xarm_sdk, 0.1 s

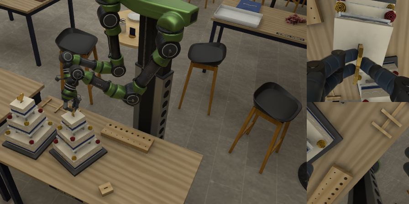R 347 -310 1033, -1 0 -100, -55 -84 0, 124, tips 0 -71 145, 12 70 147, -12 70 147. L 494 -103 1116, -6 -1 -100, 100 2 -6, 0, tips 0 9 145, 12 -7 147, -12 -9 147. Base. Camera 1208 977 2293, -61 -44 -66, -64 77 7
right.set_servo_cartesian([347.1, -310.4, 1032.8, 179.7, 0.3, -33.4])
right.set_gripper_position(837)
right.move_thumb(0.0, -71.0, 145.4)
right.move_index(11.5, 70.1, 147.0)
right.move_middle(-11.5, 70.4, 146.9)
left.set_servo_cartesian([493.7, -103.0, 1116.1, -176.7, 0.3, 91.3])
left.set_gripper_position(0)
left.move_thumb(0.0, 9.4, 145.0)
left.move_index(11.5, -6.9, 146.9)
left.move_middle(-11.5, -8.6, 146.6)
base.move(0.0, 0.0, 0.0)

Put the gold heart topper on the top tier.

right.set_gripper_position(835)
right.move_thumb(0.0, -70.9, 145.4)
right.move_index(11.5, 70.0, 147.1)
right.move_middle(-11.5, 70.3, 146.9)
left.set_servo_cartesian([493.7, -103.0, 1113.9, -176.7, 0.3, 91.3])
left.move_thumb(0.0, -1.2, 140.1)
left.move_index(11.5, 1.9, 143.2)
left.move_middle(-11.5, -0.1, 142.9)
base.move(0.1, -0.2, 0.0)
